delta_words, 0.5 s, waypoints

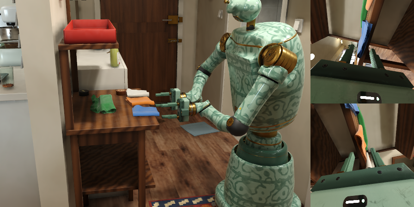R 15 540 1689, -98 0 -19, -1 -100 2, 49. L 46 540 1513, -98 0 -19, 0 100 0, 48. Base. Camera 1324, 0 31 95, 100 0 0

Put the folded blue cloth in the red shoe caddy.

R left 16 up 1 near 3 close 3 L left 15 near 3 tipaway 0 B500500500
